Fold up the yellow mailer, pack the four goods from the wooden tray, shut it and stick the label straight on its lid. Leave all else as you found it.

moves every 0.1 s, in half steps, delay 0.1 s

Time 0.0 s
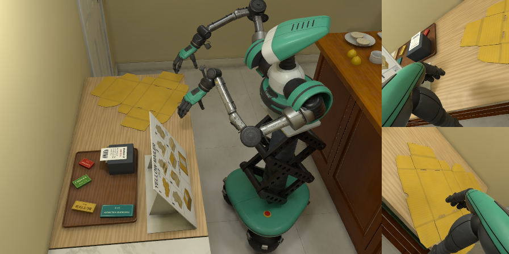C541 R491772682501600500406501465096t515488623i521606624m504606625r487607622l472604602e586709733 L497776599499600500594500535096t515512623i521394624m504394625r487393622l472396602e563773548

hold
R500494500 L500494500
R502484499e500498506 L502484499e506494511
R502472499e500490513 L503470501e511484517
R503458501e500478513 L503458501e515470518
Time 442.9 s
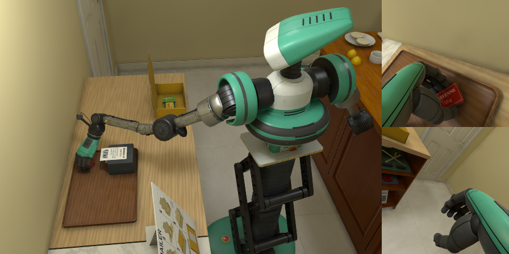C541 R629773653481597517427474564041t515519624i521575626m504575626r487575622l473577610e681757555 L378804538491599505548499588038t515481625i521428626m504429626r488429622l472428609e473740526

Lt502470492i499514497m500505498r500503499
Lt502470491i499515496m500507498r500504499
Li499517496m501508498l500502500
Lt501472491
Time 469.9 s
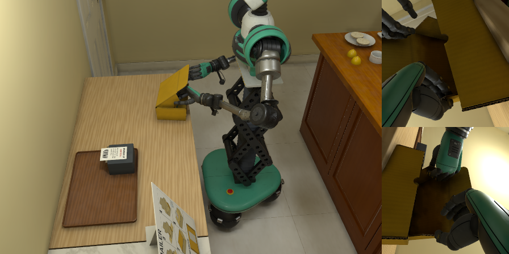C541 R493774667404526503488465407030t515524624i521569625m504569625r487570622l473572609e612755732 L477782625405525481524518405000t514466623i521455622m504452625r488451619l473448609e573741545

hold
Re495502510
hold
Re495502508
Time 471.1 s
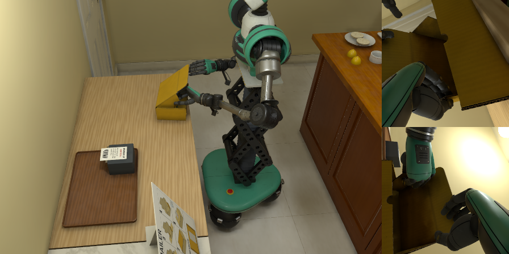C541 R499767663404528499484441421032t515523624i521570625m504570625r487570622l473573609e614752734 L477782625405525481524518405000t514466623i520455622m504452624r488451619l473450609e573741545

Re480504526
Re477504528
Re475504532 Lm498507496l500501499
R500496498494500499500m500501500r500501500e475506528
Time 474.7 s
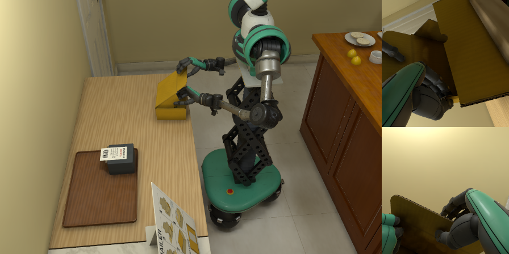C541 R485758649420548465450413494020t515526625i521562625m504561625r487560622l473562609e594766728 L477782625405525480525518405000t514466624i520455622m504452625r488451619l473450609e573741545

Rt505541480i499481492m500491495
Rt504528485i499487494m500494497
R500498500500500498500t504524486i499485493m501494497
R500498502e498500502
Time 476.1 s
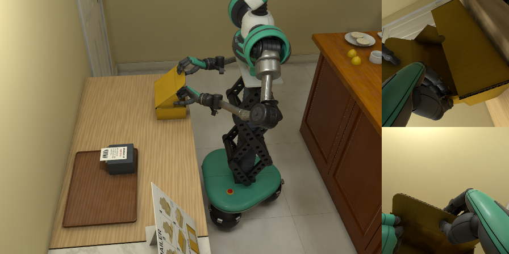C541 R485757649422551465447415493000t516544621i520555624m504555624r487555622l472558609e592766729 L477782624405525480525518405000t514466624i521455622m504452625r488451619l473450609e573741545

Lt501501499i499498500m500498499r500498500l499498500
Lt501500499i500497500m500497499r500498500l500497500
Lt501502499i500495500m500496500r500496500l500496500
Rt503527485i500480490r500498499l499500500 Lt502507500i501486502m500487500r500488501l500486500
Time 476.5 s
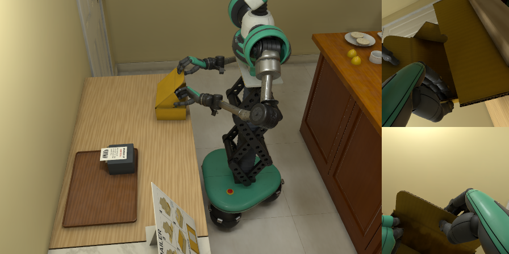C541 R485757649422551465447415494000t516544621i520556624m504555623r488553621l473556608e592766729 L477782624405526480525518405004t513470624i520453622m504450624r488449619l472448609e573741545

Lt503509500i500484503m500486500r500486502l499487501
Lt503507501i500486503m500487501r500488502
Li500492502m500493501l500493500
Lt500498501
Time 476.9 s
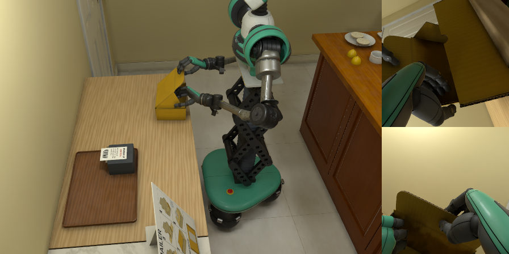C541 R485757649422551465447415494000t516544621i518556624m504555624r487554621l473556608e592766729 L477782625405526480525518405027t515479624i521437624m504436625r488435621l472435609e573741545

Lt499494500i500499500m500501500r500501500l501502500
Lt499491500i500505500m500505500r500505500l500505500
Lt500493500i500505500
Lt500499500m500504500r500504500
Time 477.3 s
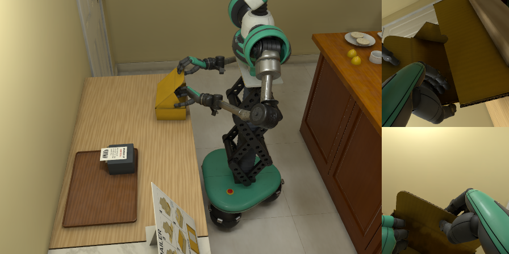C541 R485757649422551465447415494000t516545621i518556624m504555624r487554621l473556608e592766729 L477782625405526480525518405026t515476625i521435625m504435625r488435621l473434609e573741545

Lt500493498i500501499m500500499r500504500l500503500
Lt502480494i500506497m500503498
Lt503468488i499513495m500506497
Lt504465483i499516493m500509496
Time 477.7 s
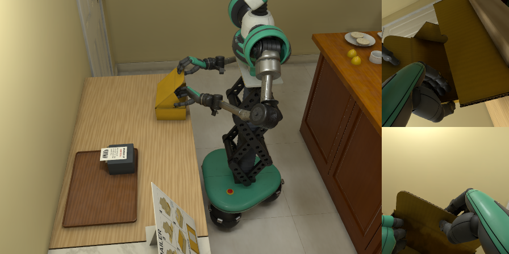C541 R485757649422551465447415494000t516545621i518556624m504555624r487554621l473556608e592766729 L477782624405526480525518405015t515469623i521440624m504438624r488440621l472438609e573741545

Lt503477488i499511496m500506498
Rt503526485i501479489 Lt502484493i500512496m500505499r500503500l500503500
Lt501487495i500511497m500504500
L502500500t501494497i500505498m500502499r500501500l500501500
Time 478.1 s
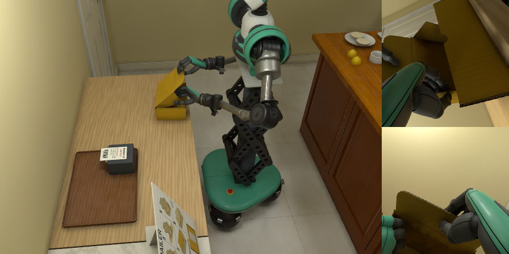C541 R485757649422551465447415494000t516544621i519556624m504555624r487554621l473556608e592766729 L477782625405526480525518405000t516456620i520443623m504443623r488441621l472439609e573741545

Ri498480490 L506498501t500497499i500502499
L524494504t500497499i500500499m500500499r500499500
L547488510i500501500m500501500
L561484509t500497499i500500499m500499500r500499500l500499500
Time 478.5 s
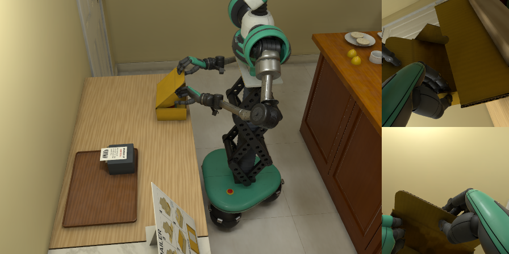C541 R484757649422551465447415494000t517544621i524556624m504555624r487554621l473556608e592766729 L479782625405526480525518405000t516459621i520444623m504444623r488442621l473440609e574741544

Rt500527485i495481491 L566486504t500499499i500499500m500498500r500497500l500497500
L552498475500502496500t500508500i500491501m500491500r500490500l500492500
L534512437503504490500t499508502i500495502m500495502r500496500l500495500
L522520410503506488500t499513503i500492502m500492502r500493500l500492500
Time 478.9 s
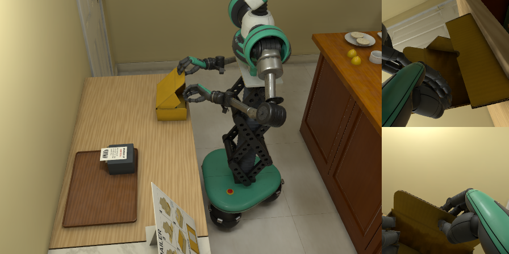C541 R485757649422551465447415494000t519544621i527555624m504555623r487554621l472556608e592766729 L492779624406527481524518405003t516459621i520441623m504441623r488439622l473437609e579735541

L519524403503506486500i501497501m500497502r500498500l500497500
L502520416501502484500t500512502i501492501m500492501r500492500l500492500
L477512438500496478500t500503501i501498500m500498500r500499500l500501500
L455502464498490476500t500506501i500495500m500495500r500495500l500496500
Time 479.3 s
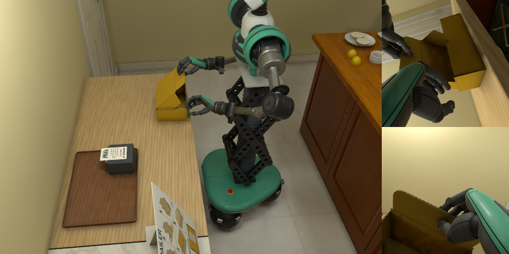C541 R485757649422551465447415494000t519543621i528555624m504554623r487554621l472556608e592766729 L495784606408537485523518404024t515472624i521434625m504433625r488432622l473430609e581717533

Ri492481490 L443494483496488474500t500509500i500491500m500492500r500492500l500492500
L440490495494488473500t500504500i500497500m500497500r500497500l500496500
Ri493479489 L440486499496488474500t500507500i500494500m500494500r500495500l500494500
L442488499496488474500i500496500m500495500r500496500l500495500e459512504
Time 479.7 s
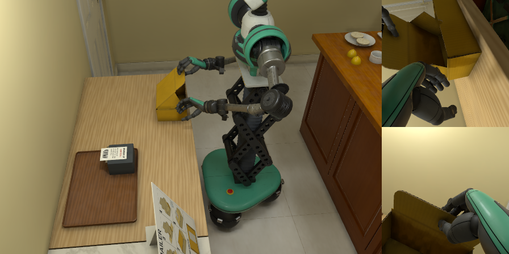C541 R485757649422551465447415494000t517544621i522556624m504555624r487554621l472556608e592766729 L484785600418552477533510406040t515480624i521425625m504425625r488425622l473423609e578716533

L438490496497488472500t500506500i500494500r500495500e445508507
L430490496495488469500t500509500i500491500m500492500r500491500l500492500e433508510
L426490495495486467500t500504500i500497500m500497500r500497500l500498500
L424488495495486465500t500507500i500494500m500493500r500493500l500494499
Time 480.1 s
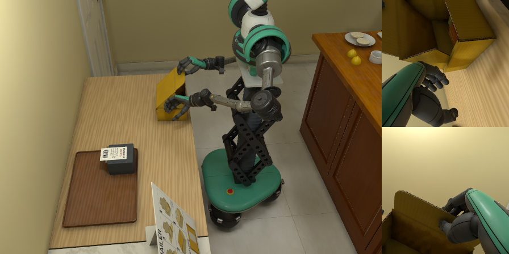C541 R485757649422551465447415494000t517544621i523556624m504555624r487554621l472556608e592766729 L471783599432567469542500409052t515486624i521420625m504420625r488419622l473416610e567719534

L424486497495486465500t500503500i500498500m500498500r500498500l500498500
L424488497495486465500t500508500i500492500m500492500r500492500l500496499
Rt501526486i496478488 L431490508495486465500t500503500i500497500m500497500r500497500l500498500
L448490525495484467500t500507500i500492500m500492500r500492500l500493498
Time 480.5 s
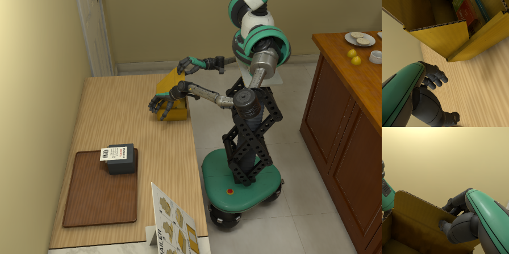C541 R485757649422551465447415494000t517544621i523556624m504555624r487554621l472556608e592766729 L455781598454579460549484414064t515493625i521414626m504414625r488413622l473411609e549721540

L468492547493482467500t500504500i500496500m500497500r500496500l500495498
L484494565493482469500t500509500i500492500m500492500r500492500l500493497
L493494576491482469500t500504500i500497500m500496500r500497500l499496498
L495494578491480471500t500508500i500492500m501492500r500492500l499493497
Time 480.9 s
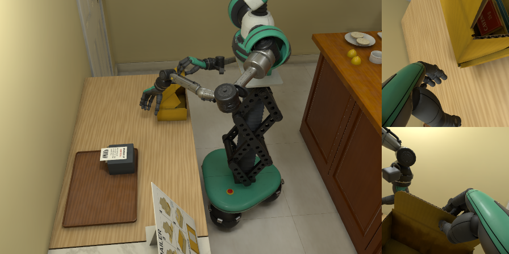C541 R485757649422551465447415494000t517544621i523556624m504555624r487554621l472556608e592766729 L448780606480585452553468421079t515500625i521406626m503407626r487406622l473407608e531723553

L495496578491480471500t500504500i500496500m501495500r500495500l499495498
L497498578493482469500t500508498i500492498m500491499r500492500l499491496e439490597
L495496578493482469500t500504499i500496499m500495500l500495497
L493494576491482471500t500505499i500495499m500495500r500495500l500496498
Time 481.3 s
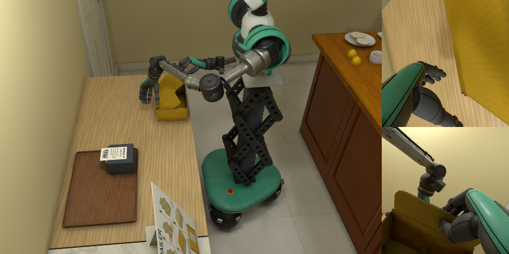C541 R485757649422551465447415494000t517544621i523556624m504555624r487554621l472556608e592766729 L449779622507583445554451432094t515508624i521399625m504398625r487398622l472400605e517723573

L497498560492486477500m500498500l500498499
L499498530
Ri497477488r501498499
L500500496
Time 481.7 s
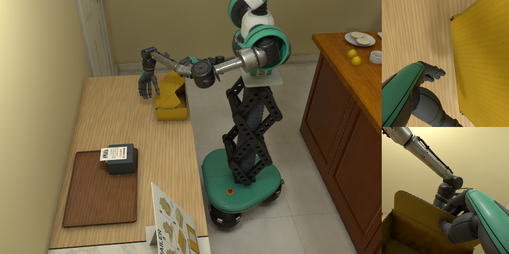C541 R484757649422551465447415494000t517544621i523556624m504555624r487554621l472556608e592766729 L449778634526578442551439440096t515512623i521396625m504394625r487393622l472395602e510720591

hold
hold
hold
hold
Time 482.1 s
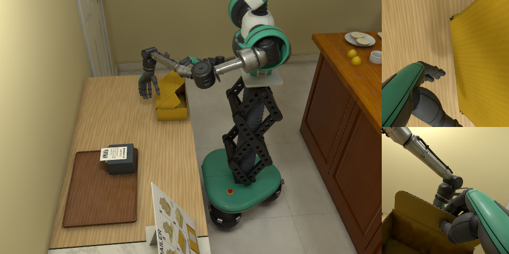C541 R485757649422551465447415494000t516544621i521556624m504555624r488555621l472556608e592766729 L449778634525578443551439440096t515512623i521396625m504394625r487393622l472395602e510720590

hold
hold
hold
hold
hold
hold
Rr500499500
hold
hold
hold
hold
hold
hold
hold
hold
hold
hold
hold
hold
hold
hold
hold
hold
hold
hold
hold
hold
hold
Rt502525487i499476487
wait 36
L508506503500504498500
L518514506500508498500
L522518506500510500500
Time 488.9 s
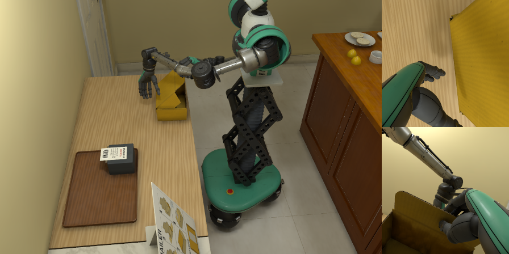C541 R485757649422551465447415494000t516544622i521556624m504555624r488555622l472556608e592766729 L449779634525578442551439439096t515512623i521396625m504394625r487393622l472395602e510721590

R500502500500500502500 L520518506500508500500
R502508500499502514500 L516516505
R508514501498504526500 L512512503500502500500
R510516499497504534500
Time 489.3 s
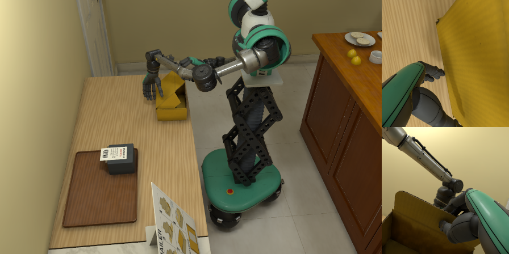C541 R485758649420548465451413494000t516544621i521556624m504555624r488555622l472556609e592766730 L453782635522578441547439436096t515512623i521396625m504394625r487393622l472395602e512723588

R510516499497504538500 L502504502
R510516499497504538500
R510516499497504536500
R510516499499504536500 Li501498499
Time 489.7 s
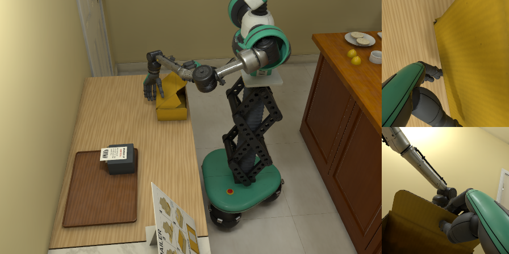C541 R487760649409525467474403498000t516544621i521556624m504555624r488555622l472557609e581766738 L454783636521578441547439436096t515512623i521395625m504394625r487393622l472395602e512724588

R508516499499504536500t503524487i499475486m501491495r499499500l502498500
R504516498497502538500 Li501498499
R502516498497500538500 Li501497499
R500518500497500538500
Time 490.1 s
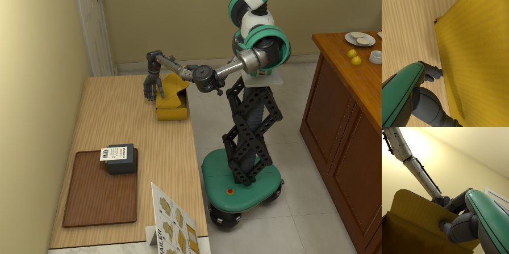C541 R489763649405500469500400500000t516544621i521556624m505555624r487555622l472558609e572768737 L454783636521578441547439436096t515512623i521396625m504394625r487393622l472395602e512724588

R498520500497502536500m500491496r500501501l501496499
R494524497497500534500 Li501498499
R490528499497500530500t502524488i499476486m500492496r501496498
R484530499498500522500t502523488m500491495r501497498 L500500500
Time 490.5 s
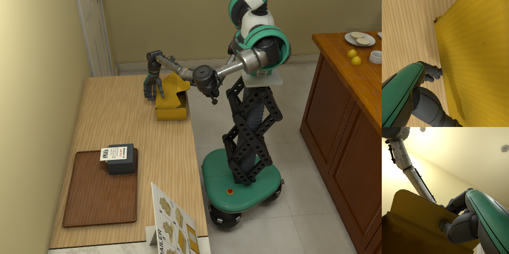C541 R489766649408475469526403501000t516544621i521556624m504555624r487556623l472558609e564769732 L454783635521578441547439436096t515512623i521393624m504394625r487393622l472395602e512724588

R480532496499500510500t501518492i499481491m500493497r501498499l501497499
R485532493500502498500t500506498i500493498m500497499r500499500l500499500 L502500500502500500500i504500500
R493530487499506490500t500499500i499501500m501500500r500501501l500501500 L506502501i504500500
R497528484497508488500t500500499i497503500m501501500r500501500l500503500 L506502501504498500500i505500500
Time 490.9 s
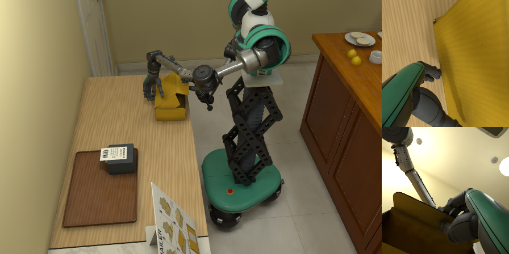C541 R487771649411466470535406502000t516543622i523555624m504556625r487557623l473556609e559770725 L454783635521578442548440437096t515512623i518393623m504394625r487393622l472395602e512724587

R502528482499506484500t501502499i499500500m500498499r500498499l500501500 Li505500500
R501520488500502476500t501501499i499500500m500498499r500498499l500501500 L506500501502500500500i505499500
R501514494501500468500t501498499i500503500m500500498r500500499l500504500 Li505499500
R500512500501500466500t500488501i500512501m500507499r500509498l499511500e534500525 L506500505502502498500i506499500
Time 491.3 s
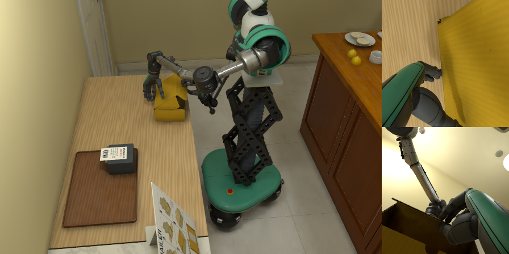C541 R488776646407475474525403501004t515540622i521558624m504561626r486562624l473558609e563771722 L454784635522579443551441437096t515512623i519394624m504394625r487393622l472395602e512724586

R498512500501500464500t500491501i500508500m500501498r501506498l500507500e532498527 L504502504502500498500i506500500
R498512500501500464500t499486502i500510501m500505499r501507498l500509500e536498523
R498510500501498464500t500493501i500504500r502503497 L504502502502502500500i505502500
R500510500501498464500t500493501i501504500m500503499r502504497l500506500 L504502502502502500500i504502501
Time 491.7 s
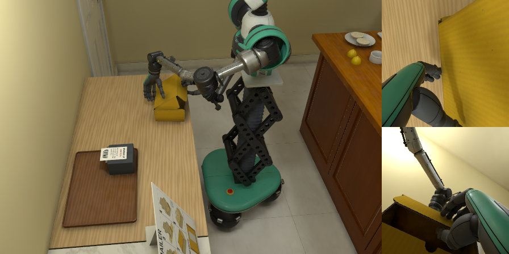C541 R489779646403498475502400500025t515530623i520568625m504571625r487571622l472568609e570770727 L454784635522580444552442437096t515512623i522393624m504394625r487393622l472395602e513725586

R500508500501498466500t500496501l500504500 L504502502502500500500
R500508500501500466500i500501500m499499500 L504502502504500500500
R498508500501500466500t500498500r500499500l500502500 L504502502504500500500
R498508500501500466500m499496501r499499502 L506502503502500500500i503505502
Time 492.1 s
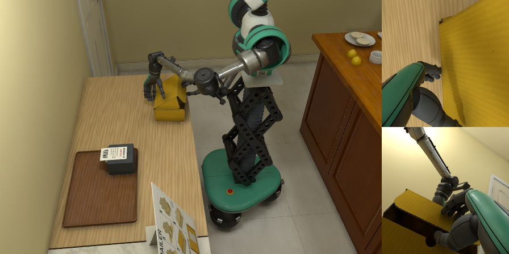C541 R490781646406521475478402499037t515522625i521572625m504577624r489575619l473574609e579769730 L454784635522581446553444437096t515512623i522391623m504394625r487393622l472395602e513725584

R498508500501500468500t500499500r499498502 L506502503502500500500
R498506502500500478500t500501500m500501501r499500502e510496505 Li503505502
Rt500505499i500497500m500501500r499499501e478500518 Li503505502
R494504501501498494500t500506499i500496500e472500520 Li503506502
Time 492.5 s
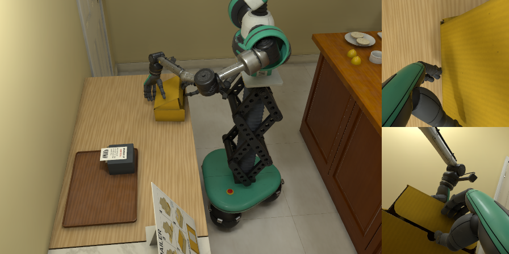C541 R491782646412540475459409498034t515524624i521572625m504574625r488574621l473575609e586768730 L455784635522582447555445437096t515512623i522392623m504394625r487393622l472395602e514726583

R494504499502500482500t500503499i500498500m500499500e499498506 L504502500502502500500
R496504500500500472500t500496500i500502500r500500501 L506502501502500500500i502505502
R498502498500498480500t500493501i500504500m500499501l500501500e508498503
Rt500493501r500502501e478500516
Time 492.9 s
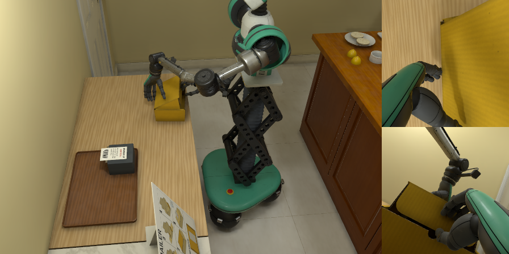C541 R491783646417550476450414497030t515527623i521570625m504574624r488572621l473575609e585768731 L455784635521583448556446437096t515512623i522394624m504394625r487393622l472395602e514726583

R496500500499498494500i500503500m500501501r500504501l500501500e470502519
R496502502500500482500r499504501l500501500e495500506 L502502502502502500500
R498504502500500472500r499505501 L504502500504500500500
R500508498500500478500m500502501 L506502499504498502500
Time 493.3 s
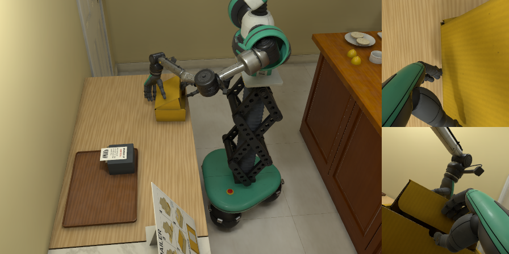C541 R491784646421556476443418497038t515520624i521574625m504573625r488573621l473576609e582768734 L455784635521583449556446437096t515512623i522396625m504394625r487393622l472395602e514726582

R502514498501498488500 L508502501506496505500i502502501
R502518500501498494500 L508504501506496505500
R504520500499500494500 L506504501508496505500i502502501
R508522501 L506506501509496507500
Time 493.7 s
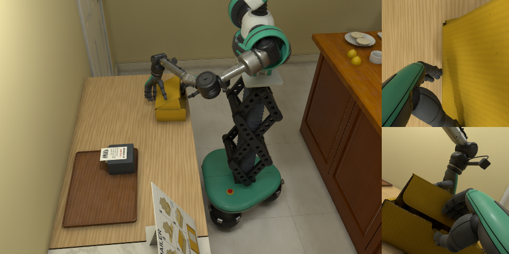C541 R492786646427564476435424496039t515520624i521574625m504574626r487575622l473577609e585767733 L456785635520586452560451437096t515512623i522395625m504394625r487393622l472395602e516727580

R510520501r500502500 L508508499511496509500
R506512501 L510510499513494513500i501500500e521506464
R504502500 L512512497517492518500t502499501
R508494501r500502500 L510516495518494518500i501499500
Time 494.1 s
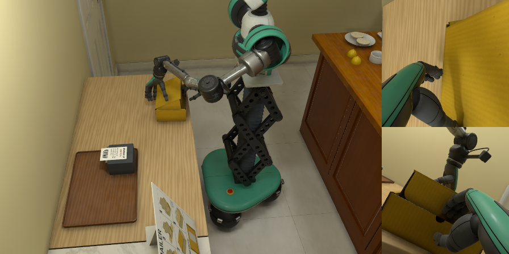C541 R494790646428565476433426497039t515520624i521574625m504574626r487575622l473577609e586767733 L456786636516590460566460436096t513514622i522396625m504394625r487393622l472395602e518728575

R514490503m500502500 L510520495519496518500t505496502
R518488504e503496516 L509522495518498520500t506495502
R518488504e496496520 L506520497518498520500i501500500
R520488504r500499500e494496520 L504514498t504494502
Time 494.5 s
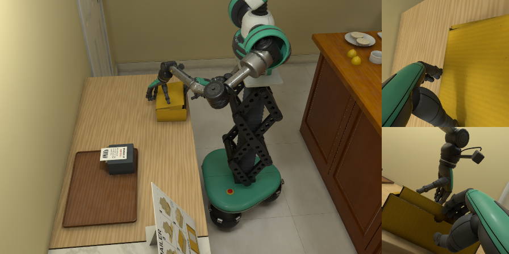C541 R497789647428565476433426497040t515520624i521574625m504575626r487576622l473577609e587766735 L457788636505596472573477435096t514515622i522395624m504393625r487393622l472395602e525731567

R518488506m500499499r500498500e496496518 Li500499500
R512494503e497498510 Lt504494502
Rm500499500 Lt503494502
R500498500 Lt503493502i500501500
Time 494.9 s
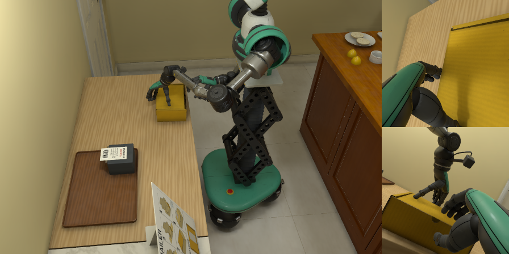C541 R500787648428565476433426497039t515520624i521574625m504574625r487575622l473577609e586765738 L458790635500597476574484435096t515514622i522394624m504393625r487393622l472395602e527733564

L502504500502500502500
L502504502
Lt503493502
hold
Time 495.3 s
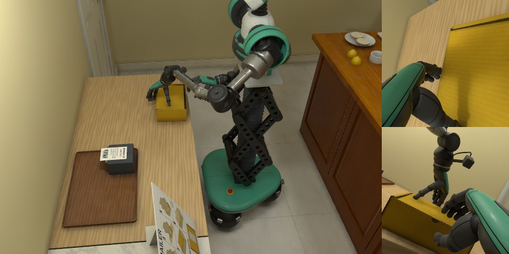C541 R500787648428565476433426497039t515520624i521574625m504574625r487575622l473577609e586765738 L458790635500597476574484434096t515513622i521395624m504393625r487393622l472395602e528733564

hold
Lt504492502
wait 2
Lt503493502i500501500
Lt503495501i499502500
Li499503501
Li500505502
Lt503496501i500506502
hold
Li501506501
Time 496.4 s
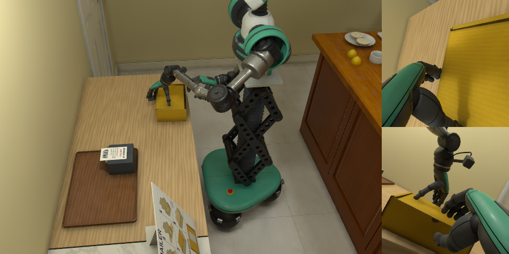C541 R500787648428565476433426497039t515520624i521574625m504574625r487575622l473577609e586765738 L458790635500597476574484434096t515512623i520398625m504393625r487393622l472395602e528733564

Li501505501
Li501505501
Li501507502
Li501508502
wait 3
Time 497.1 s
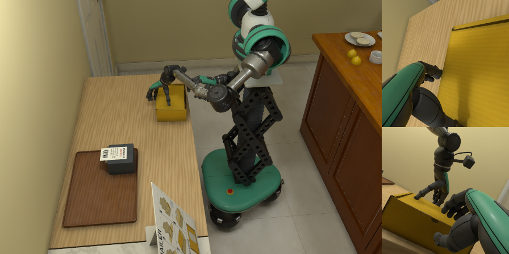C541 R500787648428565476433426497039t515520624i521574625m504574625r487575622l473577609e586765738 L457789636500597476574484435096t516512623i521403626m504393625r487393622l472395602e528733564

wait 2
Li500506501
Lt501496500
hold
Li501506502
Li501506502
Lt502496501i501505501
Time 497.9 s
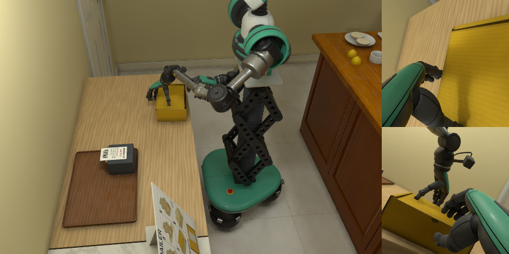C541 R500787648428565476433426497039t515520624i521574625m504574625r487575622l473577609e586765738 L457789636500597477574484435096t516511622i520403627m504393625r487393622l472395602e528733564

hold
Li501501500
Lt501497501i501499500
hold
Lt501497501i500499500
Li500499499
Li500499499
Lt501497501i500498499
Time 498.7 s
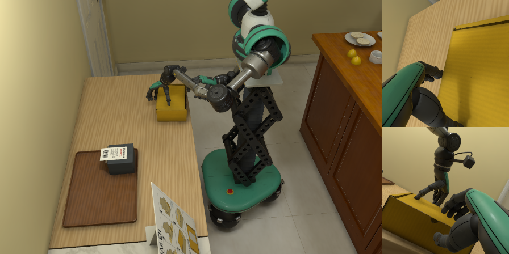C541 R500787648428565476433426497039t515520624i521574625m504574625r487575622l473577609e586765738 L458789636500597476574484435096t516510623i521404627m504393625r487393622l472395602e527733564

Li500494499
Li500492499
Lt501497500i500493498
Lt501498500
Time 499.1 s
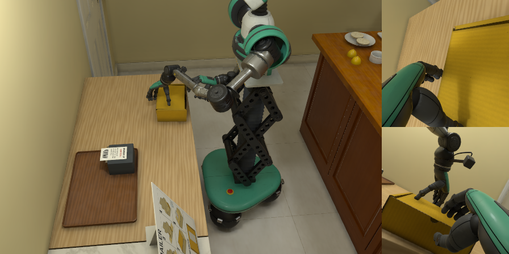C541 R500787648428565476433426497039t515520624i521574625m504574625r487575622l473577609e586765738 L458789636500597476574484435096t515510623i521398625m504393625r487393622l472395602e527733564

Lt501497500
Lt501498500
Li501496499
Li501495498
Li501495498
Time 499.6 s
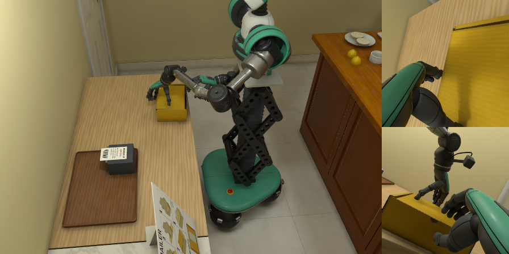C541 R500787648428565476433426497039t515520624i521574625m504574625r487575622l473577609e586765738 L458789636500597476574484435096t515510622i521397625m504393625r487393622l472395602e528733564

Li500498499
hold
hold
Li500496499
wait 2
Li500499500
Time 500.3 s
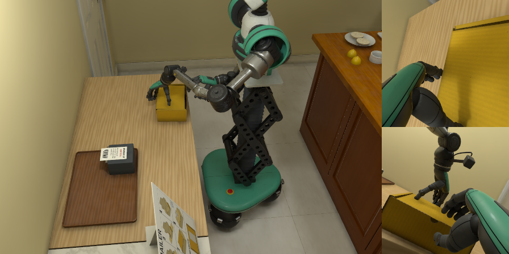C541 R500787648428565476433426497039t515520624i521574625m504574625r487575622l473577609e586765738 L458789636500597476574484435096t515510622i521394624m504393625r487393622l472395602e528733564

hold
Li500501500
hold
hold
